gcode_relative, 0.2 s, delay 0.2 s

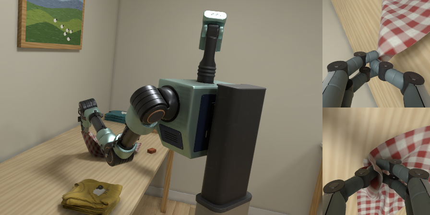R 625 -111 109, 11 12 -99, 62 77 16, 0, tips 0 -6 142, 12 8 144, -12 7 144. L 732 103 181, 68 -33 -66, -67 10 -74, 0, tips 0 -1 141, 12 -5 146, -12 3 142. Base. Camera -661 855 646, 72 -66 -19, -65 -75 12

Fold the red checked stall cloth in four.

T1 G91 G1 X-2.0 Y-1.9 Z25.2 A1.4 B-4.0 C2.1 S0.0
T2 G91 G1 X-13.2 Y2.6 Z20.0 A0.3 B-0.6 C0.1 S0.0
